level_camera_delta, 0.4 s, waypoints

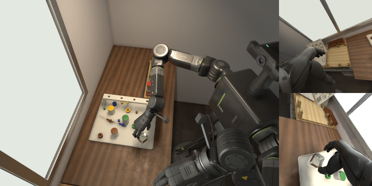R 19 1022 495, 0 100 0, -78 0 -63, 64, tips 15 7 125, 24 86 125, 6 86 125, -10 40 66, -21 39 59. L 104 594 138, 0 100 0, 96 0 28, 96, tips 15 12 123, 21 -106 124, 4 -106 125, -13 -107 122, -28 -104 102. Base. Camera 1154, 0 79 61, 100 0 0

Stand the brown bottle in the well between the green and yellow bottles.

R500536500500500500499t500500500i500500500m500500500r500500500l500500500 B500500500
